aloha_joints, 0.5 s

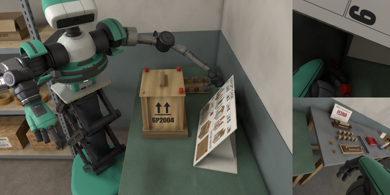R joints 102 81 -76 114 -101 77 -146, 487 -334 375, 0 0 -100, 100 0 0, 40, tips 15 19 124, 24 74 125, 6 74 125, -10 40 66, -21 40 59. L joints 72 63 -105 44 119 -19 -37, 533 641 18, 0 26 -97, -100 1 1, 24, tips 16 -28 125, 24 -67 125, 6 -65 125, -10 -41 66, -21 -39 60. Torso joints 270. Base. Camera 1110 -461 899, -64 52 -57, 66 75 -6
[1.252, 1.095, -1.828, 0.764, 2.082, -0.325, -0.639, 0.25, 0.016, -0.028, 0.125, 0.024, -0.067, 0.125, 0.006, -0.065, 0.125, -0.010, -0.041, 0.066, -0.021, -0.039, 0.060, 1.785, 1.409, -1.334, 1.996, -1.766, 1.350, -2.548, 0.41, 0.015, 0.019, 0.124, 0.024, 0.074, 0.125, 0.006, 0.074, 0.125, -0.010, 0.040, 0.066, -0.021, 0.040, 0.059, 0.270, 0.000, 0.000, 0.000]

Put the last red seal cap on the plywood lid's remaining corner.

[1.251, 1.095, -1.828, 0.764, 2.082, -0.323, -0.639, 0.00, 0.015, -0.033, 0.124, 0.024, -0.063, 0.125, 0.006, -0.056, 0.126, -0.010, -0.041, 0.066, -0.021, -0.039, 0.060, 1.785, 1.409, -1.334, 1.996, -1.766, 1.350, -2.548, 0.41, 0.015, 0.020, 0.124, 0.024, 0.074, 0.125, 0.006, 0.074, 0.125, -0.010, 0.040, 0.066, -0.021, 0.040, 0.059, 0.270, 0.000, 0.000, 0.000]
